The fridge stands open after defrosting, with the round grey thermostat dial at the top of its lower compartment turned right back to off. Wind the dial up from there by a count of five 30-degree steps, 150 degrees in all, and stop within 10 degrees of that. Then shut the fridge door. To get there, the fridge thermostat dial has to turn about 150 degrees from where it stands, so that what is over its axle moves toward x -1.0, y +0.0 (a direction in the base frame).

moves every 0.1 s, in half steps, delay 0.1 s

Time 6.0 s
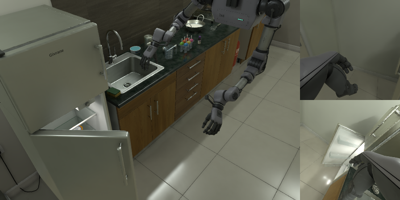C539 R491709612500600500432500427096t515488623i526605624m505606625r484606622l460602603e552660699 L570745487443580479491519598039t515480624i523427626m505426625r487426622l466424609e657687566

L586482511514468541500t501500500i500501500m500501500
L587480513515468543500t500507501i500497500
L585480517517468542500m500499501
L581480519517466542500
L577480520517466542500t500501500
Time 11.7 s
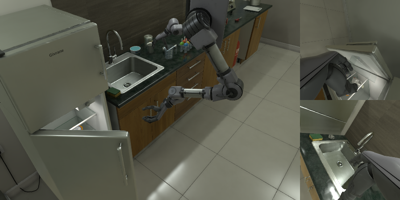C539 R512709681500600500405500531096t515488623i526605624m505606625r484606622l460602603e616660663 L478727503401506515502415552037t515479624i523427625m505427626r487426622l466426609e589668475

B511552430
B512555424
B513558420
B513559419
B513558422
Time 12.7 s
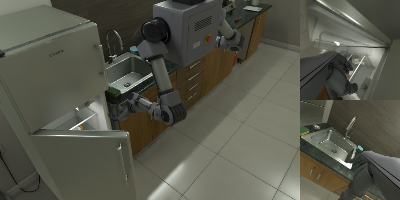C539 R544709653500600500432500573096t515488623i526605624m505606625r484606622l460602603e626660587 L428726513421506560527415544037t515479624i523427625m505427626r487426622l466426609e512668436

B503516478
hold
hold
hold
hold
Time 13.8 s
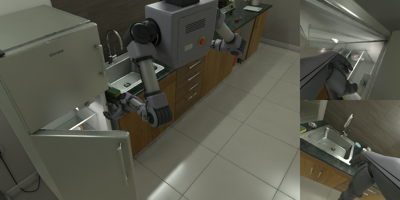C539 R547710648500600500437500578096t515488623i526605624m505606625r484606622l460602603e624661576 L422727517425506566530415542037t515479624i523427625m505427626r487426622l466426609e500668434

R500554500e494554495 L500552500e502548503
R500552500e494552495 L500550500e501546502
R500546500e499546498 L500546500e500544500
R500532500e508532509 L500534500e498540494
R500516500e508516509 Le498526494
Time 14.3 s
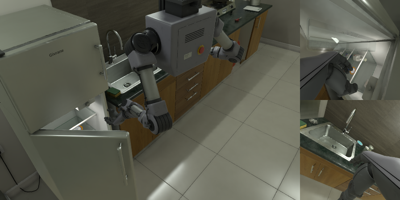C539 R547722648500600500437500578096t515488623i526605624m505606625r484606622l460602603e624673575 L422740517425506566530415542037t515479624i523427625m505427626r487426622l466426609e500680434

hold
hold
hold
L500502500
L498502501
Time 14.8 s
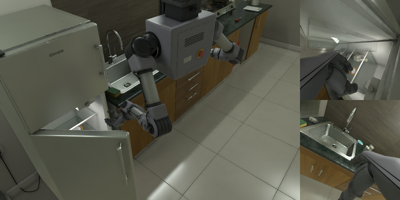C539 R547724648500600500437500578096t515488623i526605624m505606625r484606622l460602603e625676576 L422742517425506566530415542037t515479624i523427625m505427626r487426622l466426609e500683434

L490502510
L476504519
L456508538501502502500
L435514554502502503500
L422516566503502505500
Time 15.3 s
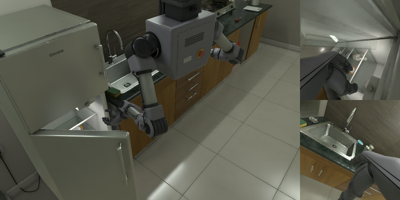C539 R547724648500600500437500578096t515488623i526605624m505606625r484606622l460602603e625676576 L415743522426505567531415542037t515479624i523427625m505427626r487426622l466426609e496686437

L417516570
L422516566502502503500
L423514565
L432514559501502502500
L440510551499502503500
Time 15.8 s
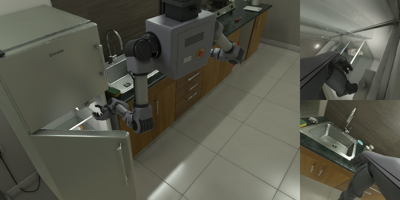C539 R547724648500600500437500578096t515488623i526605624m505606625r484606622l460602603e625676576 L395747540426501568535415539037t515479624i523427625m505427626r487426622l466426609e480696452

L452506543
L460502537500500500500
L466502531
L471500525
L481500518
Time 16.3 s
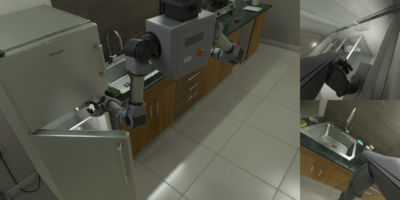C539 R547724648500600500437500578096t515488623i526605624m505606625r484606622l460602603e625676576 L384748550427500568536415539037t515480624i523427625m505427626r487426622l466426609e470700464

L488500511
L495502506
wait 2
Lt499498500
L497498502t499499500i500501500m500502500r500502500l500501500
Li500504500m500506500r500505500l501505500
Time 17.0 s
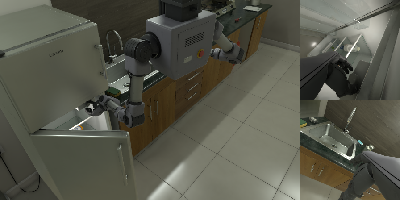C539 R547724648500600500437500578096t515488623i526605624m505606625r484606622l460602603e625676576 L382748551427500568536415539039t516481624i523427625m505427626r487427622l466426609e468700467

L498496501r500505500
L499496503498500501500i500504500m500506500r500505500l501505500
Li500499500m500506500r500505500l501505500
L498496501498500501500m500506500r500505500l501505500
Lm500506500r500505500l501505500
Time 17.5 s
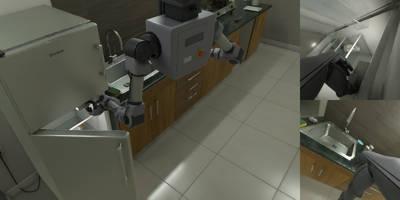C539 R547724648500600500437500578096t515488623i526605624m505606625r484606622l460602603e625676576 L382748551427500568536416539033t515480624i523428625m505436626r488434622l468433609e468700467

L500496500498500501500t501493499i500504499m500503498
L500494500t501490498i500505499m500503498
L499494498499500503500t501490498i500505499
Lt501491499i500503500m500506498
L501498497t501490498i500504499m500506498r500501500l500501500
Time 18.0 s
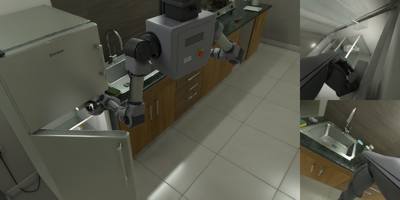C539 R547724648500600500437500578096t515488623i526605624m505606625r484606622l460602603e625676576 L382747552427500568537416540025t515475623i522433624m505437625r488438622l469437609e468700466

L502500496497500502500t501489498i500504500m500505499r500502500l500502500
L501500497485500513500t501488497i500505499m500506498r500502500l501502500
L501502497472500527500t502487497i500505499m500508498r500502500l500502500
L501502497459500538500t502485497i500506499r500502500l500502500
L501502497448498548500t501484496m500508498
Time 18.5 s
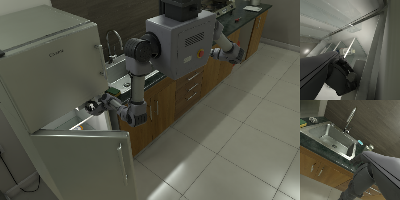C539 R547724648500600500437500578096t515488623i526605624m505606625r484606622l460602603e625676576 L382747551427500568547428550022t516474624i522435624m505438626r488441622l469440609e471701469

L501500497439498557500t500482495i499507498m500508497
L501500497436498559500t500480494
L501500497433498561500t501479494
L502502499433498561500t501477493i499508498m500510497r500502500l500502500
L503502501438498558500t501476492i499509497m500510496
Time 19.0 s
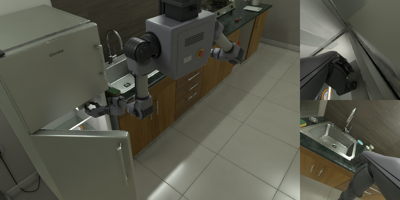C539 R547724648500600500437500578096t515488623i526605624m505606625r484606622l460602603e625676576 L382746551427501568568493573021t516473624i522436625m505439626r488442622l469441609e480703485

L503502501443500554500t501475492i499510497m500511496
L503502501451500546500i499512497m500512495
L503502501462500536500t501475491i499513496
L501502502479500522500
Lt501474490i499515495m500514494
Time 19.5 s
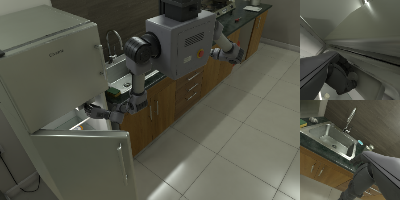C539 R547724648500600500437500578096t515488623i526605624m505606625r484606622l460602603e625676576 L382746551427500568559550564020t515472624i522435625m505437627r488444622l470443609e472701499

Lt502473490m500515493
hold
Lt501479493i499512496m500512495
Lt500493498i500504499m500504499
L501504502501500497500t500501500i500499500m500500501
Lm500499500r500499500l500499500
L500504500t500501500r500498500l500498500
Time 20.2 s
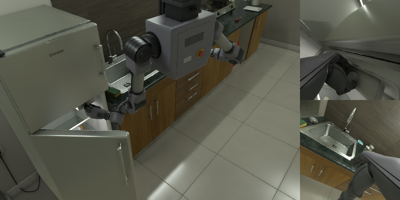C539 R547724648500600500437500578096t515488623i526605624m505606625r484606622l460602603e625676576 L383747551427500568558552563023t515472624i522433625m505435628r488444622l470443609e470701501

L498504501502500499500t500501500i500501500m500500499r500498500
L500504500505500497500t500503500i500498500m500498499r500496500l499497500
L500504500516500484500t500506500i501494499m500493498r499492500l499494500
L499504498528500471500t500507500i501492499m500491498r499489500l498489500
L498502497542500459500t500504501r499488500
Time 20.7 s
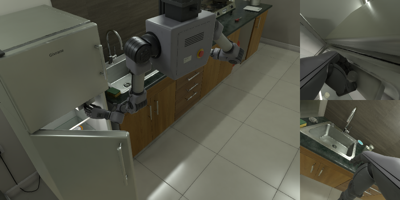C539 R547724648500600500437500578096t515488623i526605624m505606625r484606622l460602603e625676576 L383747552427500568562543566033t515477624i523428625m505430626r488437622l469437609e471701500

L498500497552498452500i500498500m500498500l498491500
L499500498559498445500i500502500
L499500498564500441500i500503501
L499500498567502439500m500501500
L500498500567502439500
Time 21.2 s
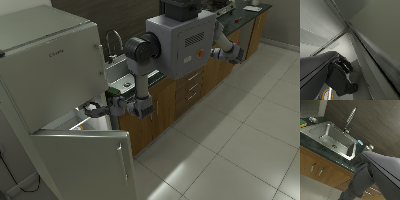C539 R547724648500600500437500578096t515488623i526605624m505606625r484606622l460602603e625676576 L382748551426500567565476572039t515480625i523426625m505426625r487427622l466426610e479703487

L501498502564502441500
L500500500557502446500
L499502498549502454500
L497502499538502464500
L497502499520502479500
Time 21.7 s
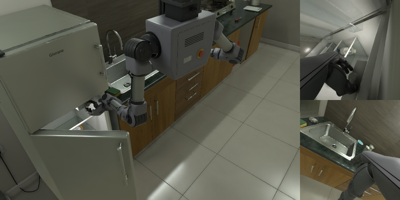C539 R547724648500600500437500578096t515488623i526605624m505606625r484606622l460602603e625676576 L383747551426499568541420544038t515480625i523427626m505426625r487427622l466426610e471701469

L498502497506500491500
hold
hold
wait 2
Lt500495500i500505500m500504500r500504500l501503500
Lt500493500i499506500m500505500r500505500l501504500
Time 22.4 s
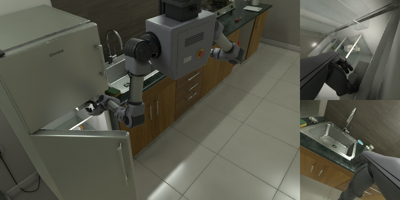C539 R547724648500600500437500578096t515488623i526605624m505606625r484606622l460602603e625676576 L382747551427500568536415539038t515480625i523427626m505426625r487427622l466426610e468700466

L500500500498500501500t500498500i499506500m500505500r500505500l501504500
L500500500i499507499m500505500r500505500l501505500
L500500500t500500499i499507499m500505500r500505500l501505500
Li499506500m500505500r500505500l501505500
L500498500499500503500i500504500m500505500r500505500l501506500
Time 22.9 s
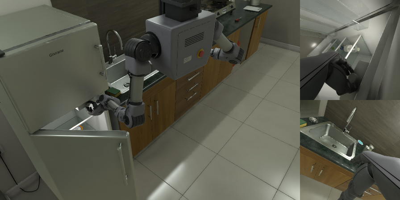C539 R547724648500600500437500578096t515488623i526605624m505606625r484606622l460602603e625676576 L382747551427500568536416540027t515478625i522437625m505434625r488435622l468433610e468700466

Li500499500m500505500r500505500l501506500
Lm500505500r500505500l501506500
Lm500503500r500505500l501506500
L498498501498500501500t501488498i499508498m500503498r500504500
L498496501497500502500t502478494i499513496m500505497l500502500
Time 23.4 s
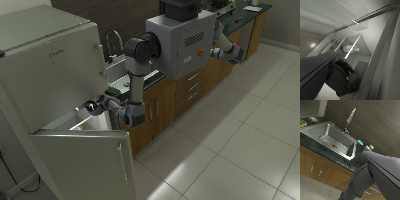C539 R547724648500600500437500578096t515488623i526605624m505606625r484606622l460602603e625676576 L382747551427500568537416540025t515478624i522437626m505440626r488442622l470442610e469700466

L498498501486500512500t503472491i499516495m500508496
L500498500475500524500t502479494i499513496m500507497
L500500500462500536500
L500500500452500543500t503477493i499515495m500508496
L500500500446500549500t503474491i499516494m500509496
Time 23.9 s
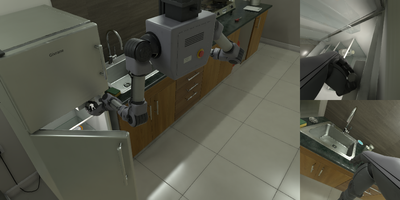C539 R547724648500600500437500578096t515488623i526605624m505606625r484606622l460602603e625676576 L382747551427500568549430552021t515475624i522438626m505439625r489445622l470444610e473701471

L501500502444498553500t503471490i499517493
L501502502446498552500m500509496
L502502503448498548500t504471490
L502502503455500541500
L502502503464500532500
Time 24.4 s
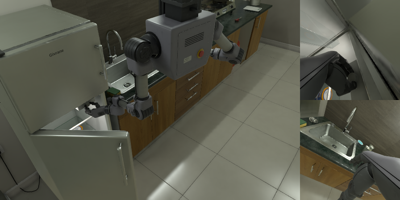C539 R547724648500600500437500578096t515488623i526605624m505606625r484606622l460602603e625676576 L382746551427500568567488573020t515474624i522438625m505439625r489445622l470444610e480703486

L502502503479500519500
hold
Lt502473491i498520493m500511496
hold
Lt502480494i499515495m500508497
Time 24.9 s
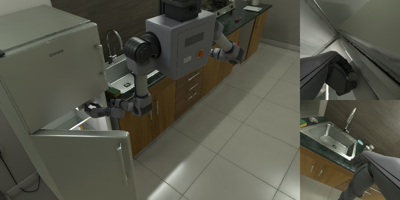C539 R547724648500600500437500578096t515488623i526605624m505606625r484606622l460602603e625676576 L382746551427500568568511573020t515473624i522437626m505438626r489445622l470444610e478702491

Lt501493499i500505499m500503499
L501504502t501500500i500500499m500500499
L501506502501500497500t500501500i500499500r500499500l500499500
Lm500500499r500498500l500498500
L507504495t500501500i500500499m500499500r500498500
L515504487t500503499i500499499m500497500r500496500l499497500
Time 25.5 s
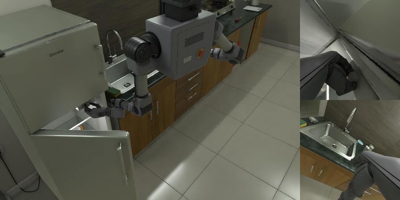C539 R547724648500600500437500578096t515488623i526605624m505606625r484606622l460602603e625676576 L382747551427500568568510573024t515475624i522434626m505437625r488444622l470443610e478702491

L531504471498500501500t500506500i501494499m500491500r499492500l498492500
L546502458t500506500i501492499m500491500r499489500
L557500446498500504500t500503501i501494500l498489500
L564500441498500504500i500498501r499491500l498492500
L555500450498500504500l498493500
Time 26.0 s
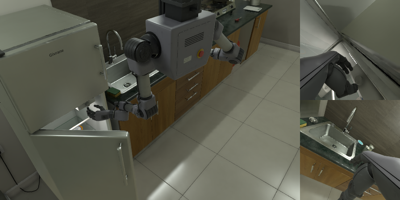C539 R547724648500600500437500578096t515488623i526605624m505606625r484606622l460602603e625676576 L391747543427500568567511573039t515481624i523426625m505427625r487433622l468433610e487702484

L540500463498500504500t500499500i500501500
L518498480
L507500493
hold
hold
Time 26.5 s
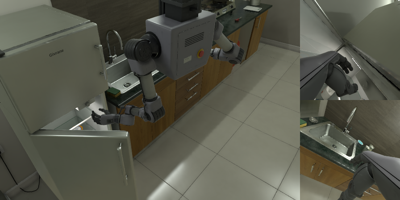C539 R547724648500600500437500578096t515488623i526605624m505606625r484606622l460602603e625676576 L400747535427500568567514573038t515480624i523427625m505426625r487427622l466426610e494701477

L499488496498504501500t500498500i500502500m500502500r500502500l500501500
L499470491499508503500t500495500i500505500m500505500r500505500l501504500
L502442479497514507500t500495500m500505500
L504416471497520509500t500495500i500505500m500505500r500505500l501504500
L510396462494526512500t500496500i500505500m500505500r500505500l501505500
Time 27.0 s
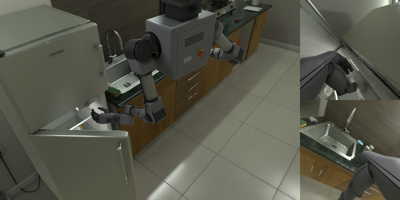C539 R547724648500600500437500578096t515488623i526605624m505606625r484606622l460602603e625676576 L400741533430499572571516569030t515476624i522431625m505431625r487431622l467429610e497700471

L515380458495530513500t500496500i500505500m500505500r500505500l501506500
L512372465496534515500t500496500i500505500m500505500r500505500l501506500
L505368475496536515500t500496500i500505500m500505500r500505500l501506500
L495376475493540517500t500496500i500505500m500506500r500505500l501506500
L487394463491544518500t500496500i500505500m500506500r500505500l501507500
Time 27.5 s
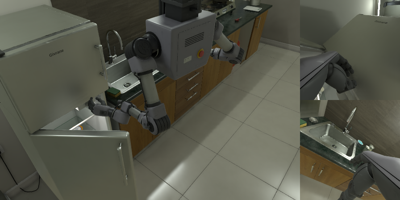C539 R547724648500600500437500578096t515488623i526605624m505606625r484606622l460602603e625676576 L404711525452496588584527547016t515470624i522438625m505438626r488438622l469438610e497689442

L476434437488546518500t500495500i499505500m500506500r500505500l501507500
L465470415486544515500t500495500i499505500m500506500r500505500l501506499
L460502396485538513500t500495500i499506500m500505500r500506500
L456522384486530512500t500495500
L460542379491520511500t500495500
